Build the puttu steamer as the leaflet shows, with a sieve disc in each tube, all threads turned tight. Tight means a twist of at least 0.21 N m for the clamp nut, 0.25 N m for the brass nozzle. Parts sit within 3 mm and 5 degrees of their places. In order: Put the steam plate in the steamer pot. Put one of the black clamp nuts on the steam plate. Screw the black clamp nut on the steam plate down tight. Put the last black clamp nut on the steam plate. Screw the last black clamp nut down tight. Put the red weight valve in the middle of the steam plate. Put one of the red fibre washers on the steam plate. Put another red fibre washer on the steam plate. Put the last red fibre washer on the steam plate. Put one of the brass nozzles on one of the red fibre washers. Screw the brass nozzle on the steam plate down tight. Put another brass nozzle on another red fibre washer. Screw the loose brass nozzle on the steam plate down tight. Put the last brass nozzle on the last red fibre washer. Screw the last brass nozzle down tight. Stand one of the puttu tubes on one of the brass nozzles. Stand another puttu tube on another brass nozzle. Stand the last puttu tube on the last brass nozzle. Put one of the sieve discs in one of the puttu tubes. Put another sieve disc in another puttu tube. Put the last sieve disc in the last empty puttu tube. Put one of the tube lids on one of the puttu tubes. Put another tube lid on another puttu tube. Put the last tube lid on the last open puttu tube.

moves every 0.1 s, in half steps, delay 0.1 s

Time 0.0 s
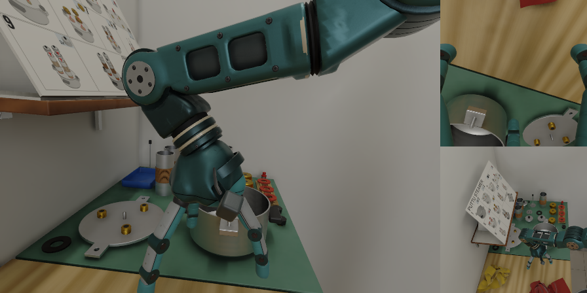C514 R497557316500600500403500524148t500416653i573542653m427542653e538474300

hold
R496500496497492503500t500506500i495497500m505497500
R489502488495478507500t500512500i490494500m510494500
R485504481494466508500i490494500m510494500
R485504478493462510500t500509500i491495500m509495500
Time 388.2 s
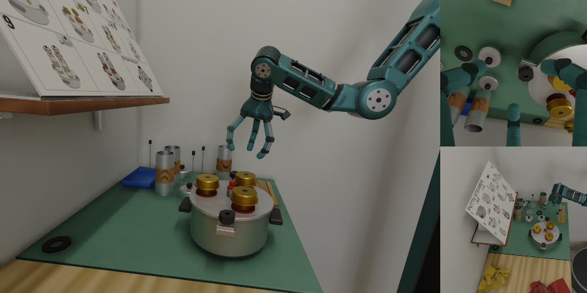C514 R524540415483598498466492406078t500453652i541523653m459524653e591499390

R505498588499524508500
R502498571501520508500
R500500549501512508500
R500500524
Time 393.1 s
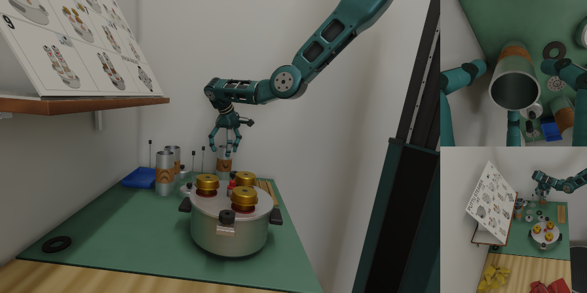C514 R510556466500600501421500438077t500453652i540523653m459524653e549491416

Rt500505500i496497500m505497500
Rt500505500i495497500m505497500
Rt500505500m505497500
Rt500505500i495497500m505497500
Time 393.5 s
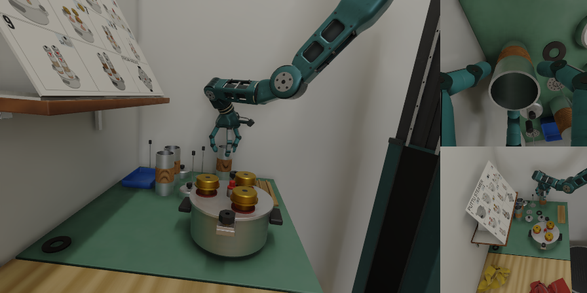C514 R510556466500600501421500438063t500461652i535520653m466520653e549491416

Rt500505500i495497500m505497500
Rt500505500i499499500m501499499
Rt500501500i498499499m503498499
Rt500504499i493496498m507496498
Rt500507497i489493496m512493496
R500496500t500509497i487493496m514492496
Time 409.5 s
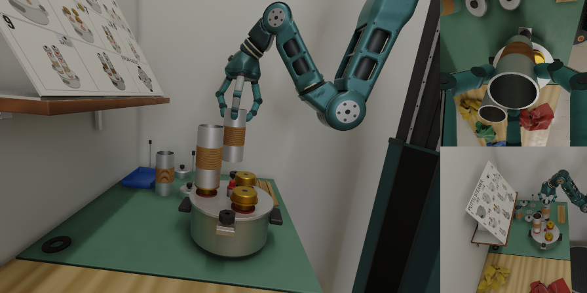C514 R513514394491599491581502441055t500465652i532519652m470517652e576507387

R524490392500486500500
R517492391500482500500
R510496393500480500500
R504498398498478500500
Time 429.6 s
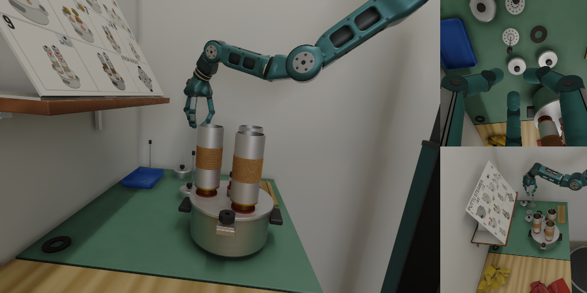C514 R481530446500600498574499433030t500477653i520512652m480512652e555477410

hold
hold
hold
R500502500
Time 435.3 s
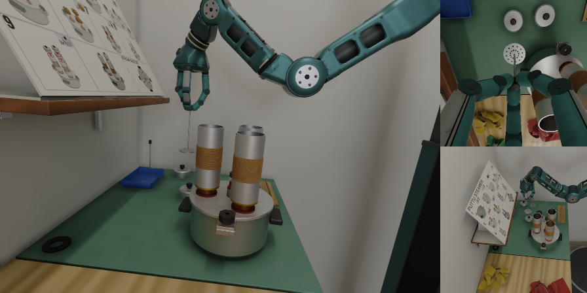C514 R479507404499600500580501441006t500491652i511506652m489506652e548487390

R485422424500494498500
R483420424500494500500
R479420425500494500500
R479422427500492498500
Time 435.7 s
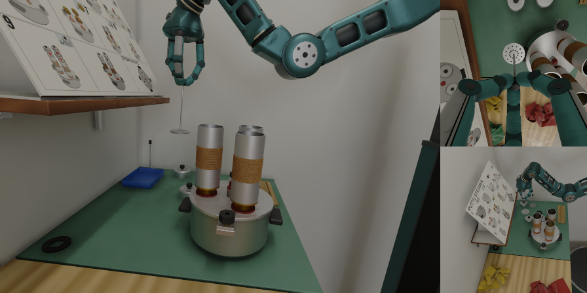C514 R475491389499600500583501444006t500491652i511506652m489506652e541476381

R478426431500492498500
R480440445500492498500
R485458462500494498500
R493478481
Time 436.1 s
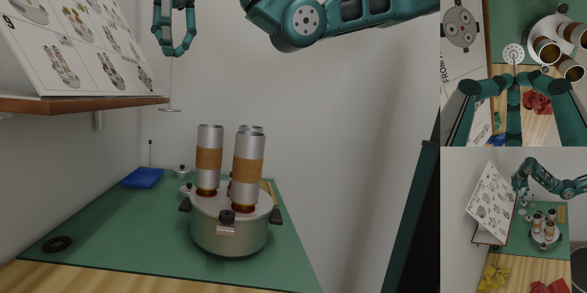C514 R471479377501600501586499449006t500491652i511506652m489506652e536463374

R497492494
hold
hold
B499500500
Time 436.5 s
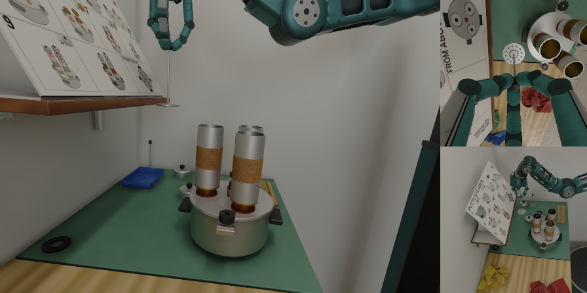C514 R471478376501600500586499449006t500491652i511506652m489506652e535462374

B490500500
B475500500
B459500500
B451500500
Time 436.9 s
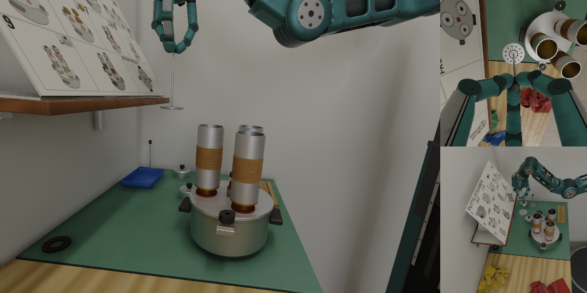C514 R475479376502600500586498449006t500491652i511506652m489506652e540462374

B451500500
B461500500
B477500500
R482510501502500498500
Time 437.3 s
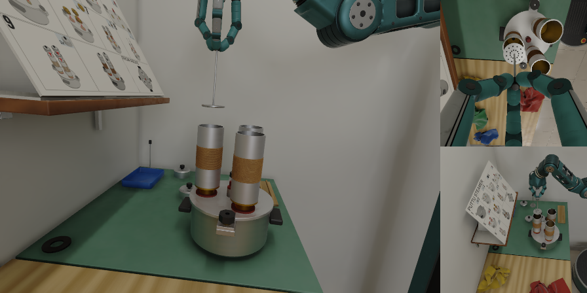C514 R498476375500600500586500449006t500491652i511506652m489506652e558462373

Rt500512494i483491490m516492491
hold
hold
hold
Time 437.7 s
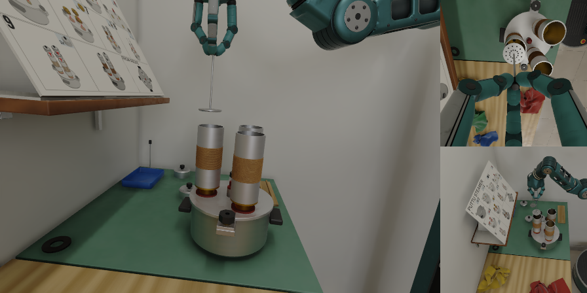C514 R494479375502600501586499449006t500491652i511506652m489506652e560462372

hold
Ri483491489m516492490
hold
hold
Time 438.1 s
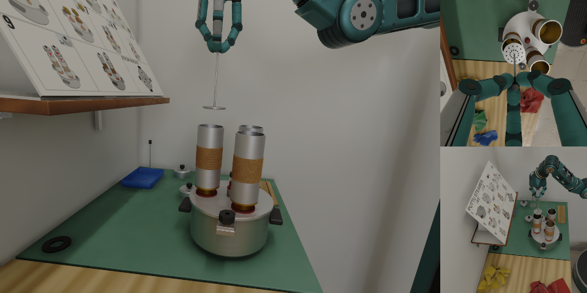C514 R496478375501600501586499449006t500491652i511506652m489506652e560462372

hold
R504510499
R506520499
R502520500i483491489m516492490
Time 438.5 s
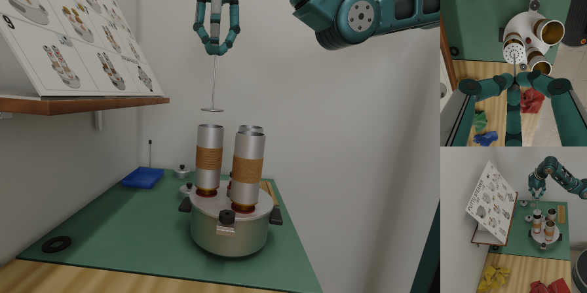C514 R496480375501600501586499449006t500491652i511506652m489506652e561464372

Ri483491489m516492490
Ri483492489m516492490
Ri483492489m516492490
Ri483492490m516492491
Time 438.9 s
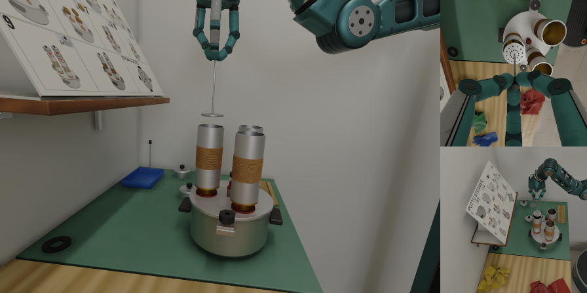C514 R495481375501600501586499449006t500491652i511506652m489506652e561465373

Ri483492490m516492491
R502498502i483492490m516492491
R502498502i483492489m516492490
Ri483492489m516492490
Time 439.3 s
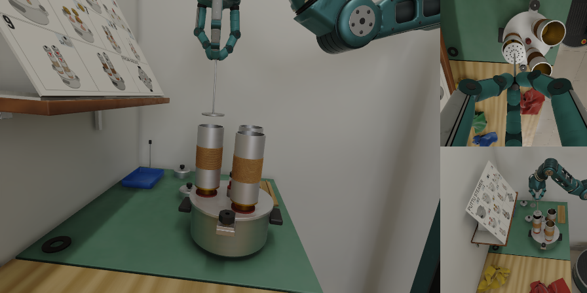C514 R496481375501600501586499449006t500491652i511506652m489506652e561465373

Ri483492489m516492490
Ri483492490m516492491
Ri483492490m516492491
R500506498i483492490m516492490
R498520498500500502500i483492490m516492490
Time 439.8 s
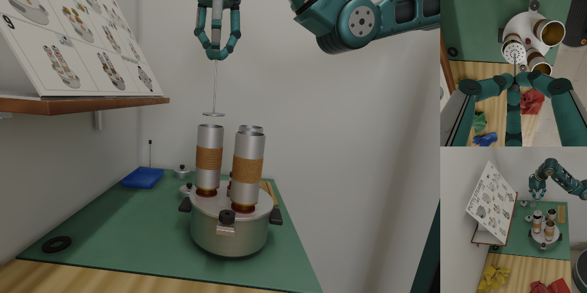C514 R496481375501600501586499449006t500491652i511506652m489506652e561465373

R496528499i483492490m517492490
R498528500i483492490m516492491
R500524500i483492490m516492491
R500524500i483492490m516492491
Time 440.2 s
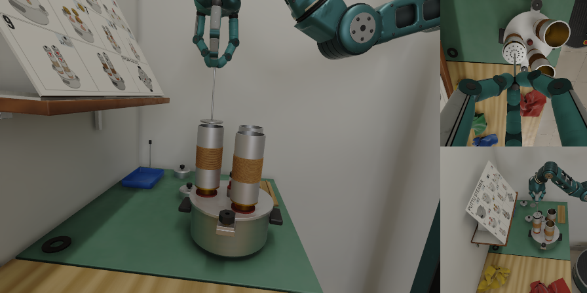C514 R496486375501600501586500449006t500491652i511506652m489506652e563469373

R500522500i483492490m517492490
R500522500i483492490m517492490
R500516500i483492490m517492490
Ri483492490m517492490
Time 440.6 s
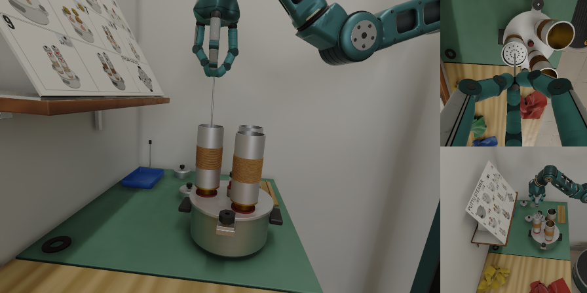C514 R495491375501600501586500449006t500491652i511506652m489506652e564471373

Ri483492490m517492490
Ri483492490m517492490
Ri483492490m517492490
Ri483492490m517492490
R500500500i483492490m517492490
R498502500i483492490m517492490
Ri483492490m517492490
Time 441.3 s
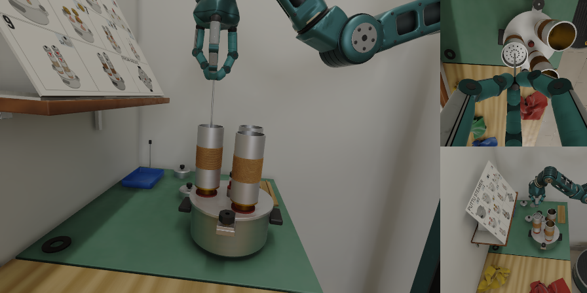C514 R495491375500600501586500449006t500491652i511506652m489506652e564472373

Ri483492490m517492490
Ri483492490m517492490
Ri483492490m517492490
R502502500i483492490m517492490
R502520500i483492490m517492490
R500540500i483492490m517492490
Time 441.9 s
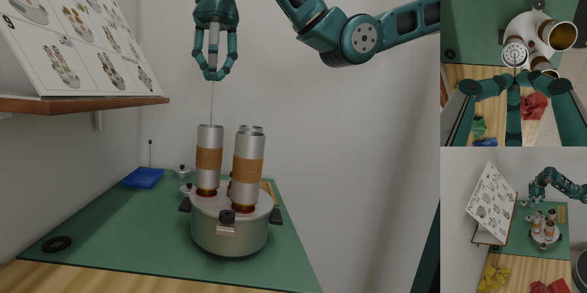C514 R495493375500600501586500449006t500491652i511506652m489506652e564473373

R500556500i483492490m517492490
R500564500i483492490m517492490
R500568500i483492490m517493490
R500566500i483492490m517493490
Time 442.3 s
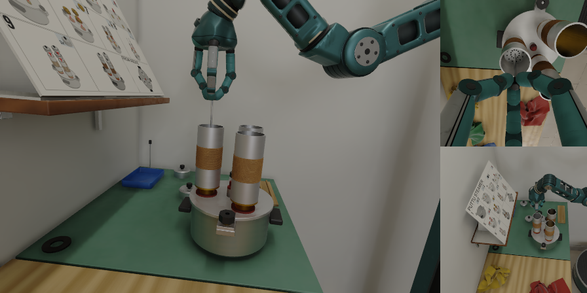C514 R495506375501600501586500449006t500491652i511506652m489506652e568479373

R500558500i483492490m517493490
R500546500i483492490m517493490
R500534500i483492490m517493490
R500526500t500509495i487494493m513494493
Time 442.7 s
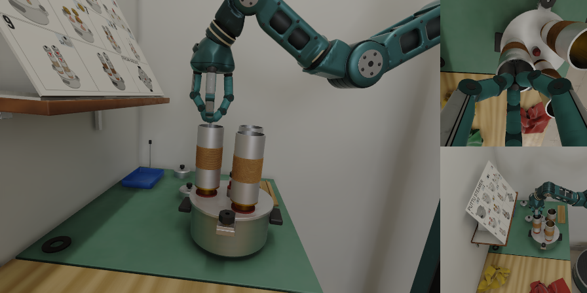C514 R495516375501600501586500449006t500491652i511506652m489506652e570483374

R502514502t500503499i495498498m505498498
Rt500499500i501500500m499500500
R500498500t500499500m499501500
Rt500498499i501501499m498501499
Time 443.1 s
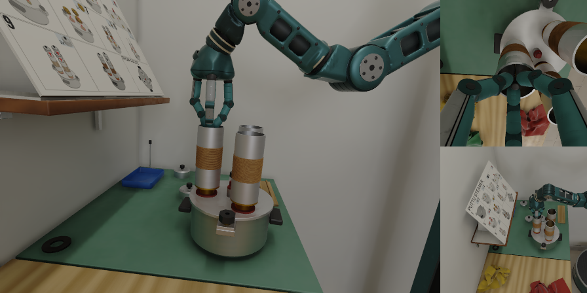C514 R495518375501600501586500449010t500489653i512507653m488507653e571484374

Rt500498499i502501499
R500500500t500496500i503502500m497502500
Ri503502500
Rm499501500
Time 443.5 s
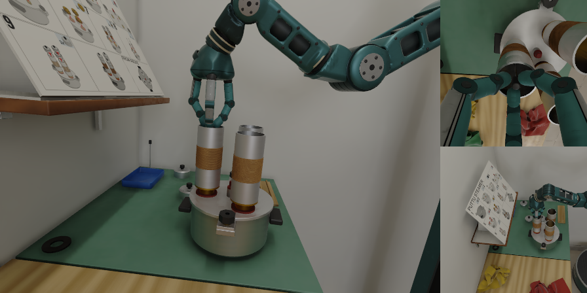C514 R495518375500600501586500449017t500485653i515509652m485509652e571484374

Rt500498500
R500498500t500498500i499500500m501500500
R500484500
R500470500
R500462500
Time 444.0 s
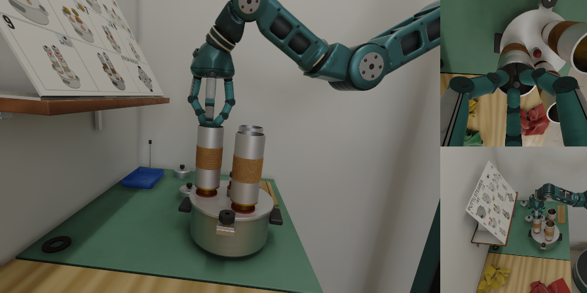C514 R495516375500600501586500449018t500483653i515509652m485508652e571484374

R500466500
R500480500
R500492500
hold
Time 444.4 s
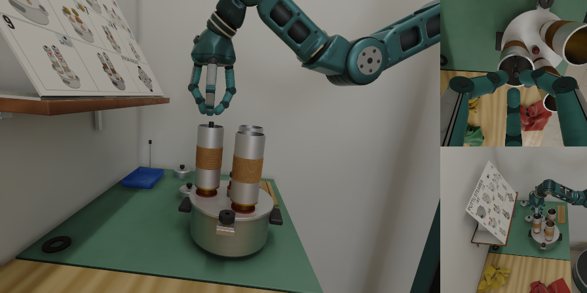C514 R495510375500600501586500449017t500483653i515509652m485508652e569481374

hold
R506494513500512500500t500497500i502501501m497502501
R515488526498524502500t500493500i505503501m494503501
R521492541498532502500t500494500m495503500
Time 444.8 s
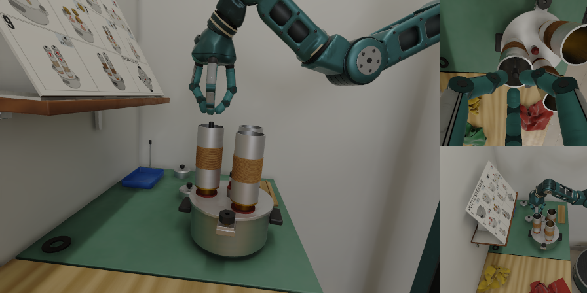C514 R496509377500600501582501442022t500480653i516509653m483510653e569482374

R525502550500536500500i504502500
R529510560500538500500
R529516564500536500500
R533522569500536500500
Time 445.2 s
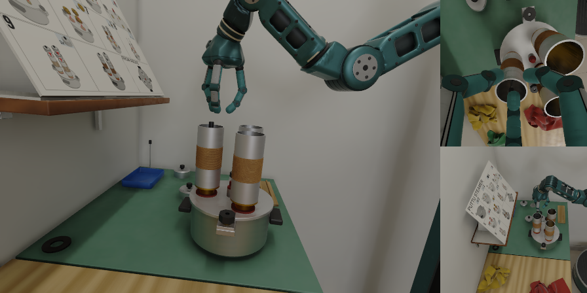C514 R502510389499600500564501424029t500477653i520512653m480511652e571485379

R533526573500536500500
R534528577500538500500
R536530579500538500500
R537532581500536500500
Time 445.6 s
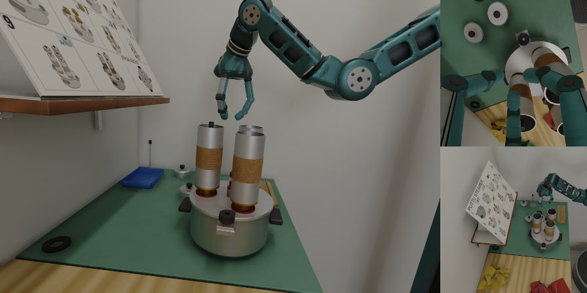C514 R509516404499600500542501409030t500477653i520512653m480511652e575490386

R535536581500536500500
R535538581500536500500
R534540579502536500500
R532540578502536498500
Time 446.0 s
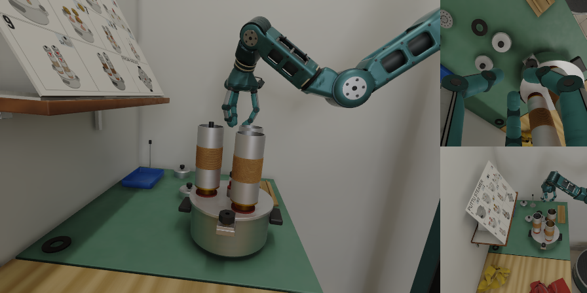C514 R516524421498600500517501402030t500477653i520512653m480511652e579494394

R531540574500536500500
R528536566500536500500
R526534558502536500500
R520528543502534500500
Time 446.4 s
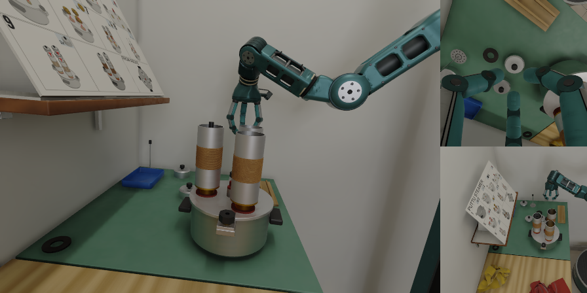C514 R522531434499600500495500400030t500477653i520512653m480511652e581495399

R515522530502528500500
R509512515500516500500
R503504504500506500500
R500500500
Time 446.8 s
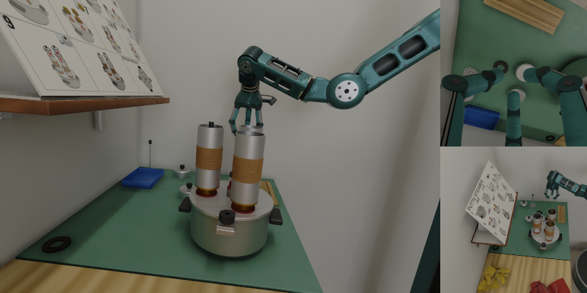C514 R524535439499600501478501402030t500477653i520512653m480511652e582495402

hold
B501500500
B508500500
B520500500
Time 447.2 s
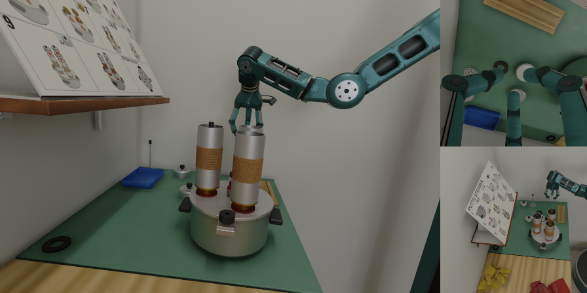C514 R524534439499600501478501402030t500477653i520512653m480511652e581494402

B535500500
B548500500
B558500500
B563500500
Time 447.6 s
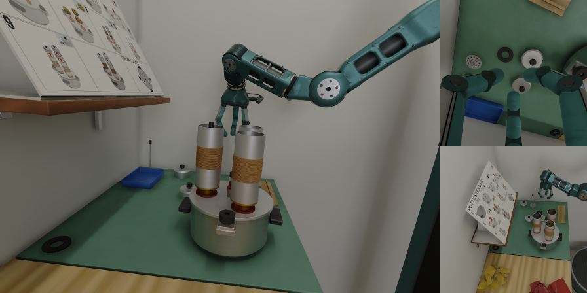C514 R506534440499600501478501402030t500477653i520512653m480511652e563495403

B563500500
B559500499
B552500499
B541500500
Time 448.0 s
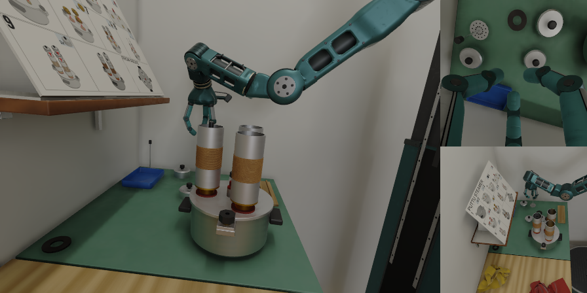C514 R483535441499600501478501402030t500477653i520512653m480511652e544494404

B527500500
hold
hold
hold
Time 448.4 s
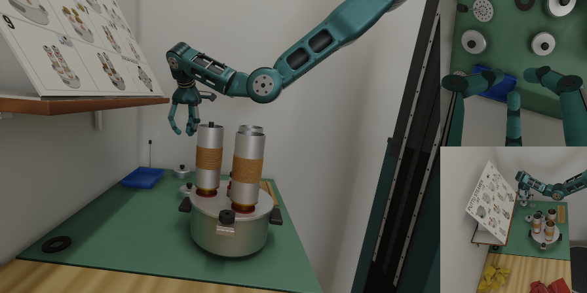C514 R473535442500600501478501402030t500477653i520512653m480511652e532494405

hold
hold
hold
hold
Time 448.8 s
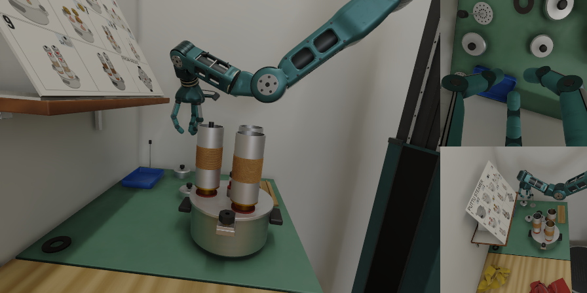C514 R475534442499600501478501402030t500477653i520512653m480511652e532494405

hold
hold
hold
hold
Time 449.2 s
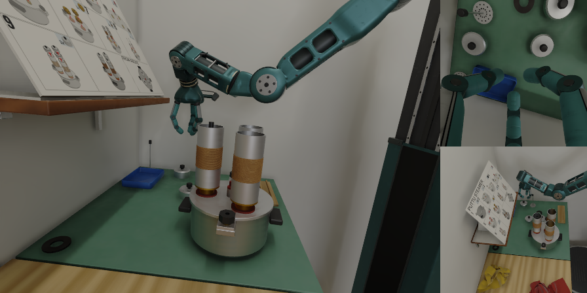C514 R475534442499600501478501402030t500477653i520512653m480511652e532494405

R507506517500506498500
R519510537500514498500
R535514561500524498500
R544518577500532500500
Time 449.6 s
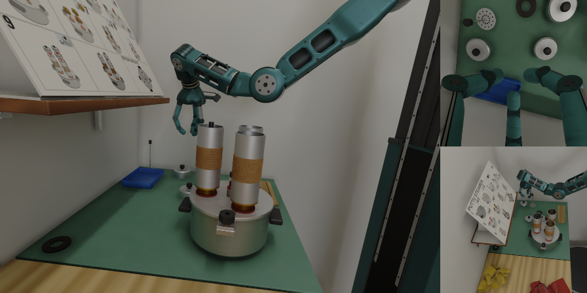C514 R478536448500600501470501405030t500477653i520512653m480511652e533494408

R544522588500536500500
R537524585500536500500
R528524564498530500500
R518522544498522500500
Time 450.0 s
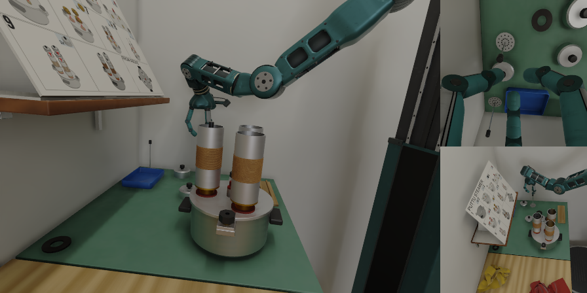C514 R486541465500600500447500415030t500477653i520512653m480511652e534491418

R510514521500512500500
R503504508
hold
hold
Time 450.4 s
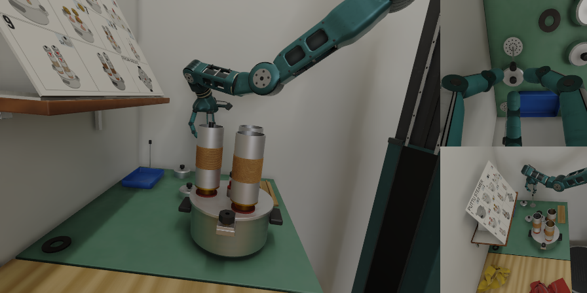C514 R487543467500600500443500418030t500477653i520512653m480511652e534489420

R500516500500502500500
R502532502500504500500
R502540502
R502540502502502502500
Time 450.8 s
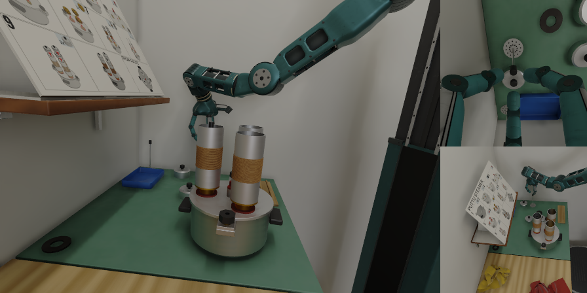C514 R487548468500600500441500419030t500477653i520512653m480511652e534489420

R502536500
R502530498500502500500
R500516498
hold
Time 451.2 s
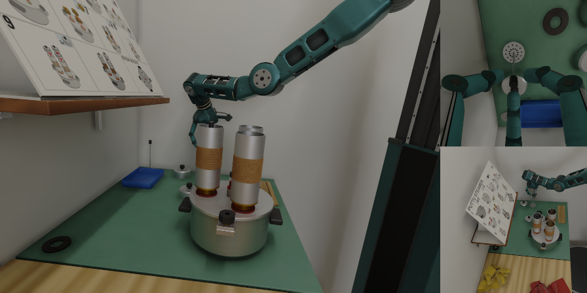C514 R488554467500600500441500420030t500477653i520512653m480511652e534490420

hold
R500500500t500503500i497498500m502499500
Rt500505500i495497500m504498500
Rt500505500
Rt500505500i495497500m504498500
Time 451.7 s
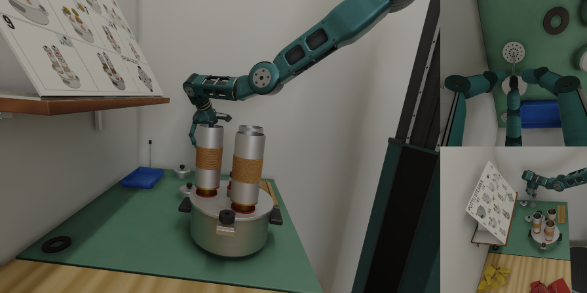C514 R488554468500600500440500420022t500481653i516509653m483510652e534489420

Rt500505500i495497500m504498500
Rt500505500i495497500m504498500
Rt500505500i495497500m504498500
Rt500505500i495497500m504498500
